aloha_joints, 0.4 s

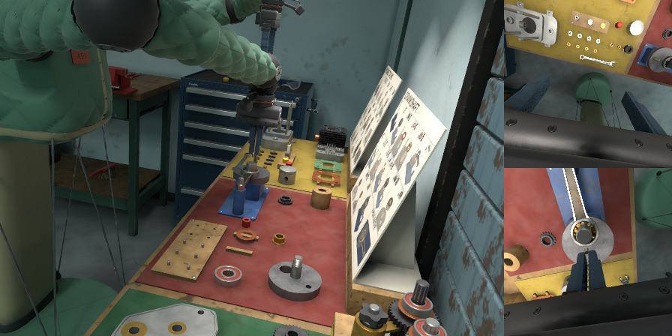R joints 103 36 -108 115 -85 76 -12, 678 -70 131, 0 0 -100, -100 2 0, 4. L joints 108 54 -87 120 -73 100 -113, 635 226 362, 0 0 -100, 0 -100 0, 110. Torso joints 684. Base. Camera 848 -1135 475, -15 93 -35, 97 20 11
[1.882, 0.950, -1.516, 2.086, -1.266, 1.744, -1.973, 1.00, 1.791, 0.637, -1.883, 2.009, -1.490, 1.332, -0.216, 0.04, 0.684, 0.000, 0.000, 0.000]

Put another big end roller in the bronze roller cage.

[1.882, 0.950, -1.516, 2.086, -1.266, 1.744, -1.973, 1.00, 1.779, 0.635, -1.888, 2.008, -1.504, 1.324, -0.212, 0.00, 0.684, 0.000, 0.000, 0.000]
